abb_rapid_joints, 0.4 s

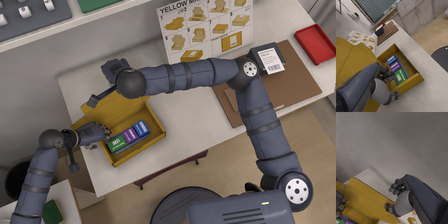R joints 104 12 -80 87 63 -89 70, 593 36 1170, 9 3 -100, 99 5 9, 31, tips 15 24 125, 21 70 125, 4 70 125, -13 70 122, -28 73 109. L joints 71 52 -70 97 106 -70 -49, 509 177 965, 0 0 -100, -4 100 0, 31, tips 15 -24 124, 21 -70 126, 4 -69 125, -13 -70 122, -28 -72 109. Torso joints 696. Base. Camera 173 81 1945, 31 -18 -94, -49 -87 0
T_ROB_R: MoveAbsJ [103.9,12.5,-79.8,87.0,63.2,-89.1,70.3], vmax, fine, tool0;
T_ROB_R: g_MoveTo 30.9;
T_ROB_R: Set_thumb [15.0,23.7,124.6];
T_ROB_R: Set_index [21.0,69.5,125.4];
T_ROB_R: Set_middle [3.7,69.7,125.1];
T_ROB_R: Set_ring [-12.8,70.1,121.9];
T_ROB_R: Set_little [-27.9,72.9,109.4];
T_ROB_L: MoveAbsJ [70.8,52.4,-69.8,97.2,106.1,-70.4,-48.9], vmax, fine, tool0;
T_ROB_L: g_MoveTo 30.9;
T_ROB_L: Set_thumb [15.2,-23.8,124.4];
T_ROB_L: Set_index [21.1,-69.9,125.5];
T_ROB_L: Set_middle [4.1,-69.5,125.3];
T_ROB_L: Set_ring [-12.6,-70.4,121.7];
T_ROB_L: Set_little [-28.0,-72.2,109.1];
Set_torso [695.6];
Set_base [0.0,0.0,0.0];

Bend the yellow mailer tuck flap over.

T_ROB_R: MoveAbsJ [100.0,13.2,-82.4,89.5,59.3,-86.5,73.0], vmax, fine, tool0;
T_ROB_R: Set_thumb [14.9,23.6,124.6];
T_ROB_R: Set_index [20.9,69.6,125.0];
T_ROB_R: Set_middle [3.7,69.0,125.1];
T_ROB_R: Set_ring [-12.8,70.0,122.0];
T_ROB_R: Set_little [-27.8,73.1,109.5];
T_ROB_L: MoveAbsJ [67.0,51.9,-71.3,95.9,104.4,-66.7,-51.7], vmax, fine, tool0;
T_ROB_L: g_MoveTo 31.0;
T_ROB_L: Set_thumb [15.2,-23.9,124.4];
T_ROB_L: Set_index [21.0,-70.3,125.8];
T_ROB_L: Set_little [-27.9,-72.1,109.1];
Set_base [0.1,0.0,0.0];
